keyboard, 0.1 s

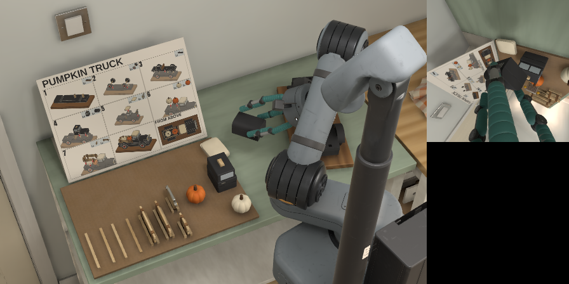R 72 1334 1316, -72 61 33, 55 79 -26, 63. Base. Camera 1519, -2 73 68, 100 2 0

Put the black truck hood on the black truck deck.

> d19 r1 w13 e6 x16
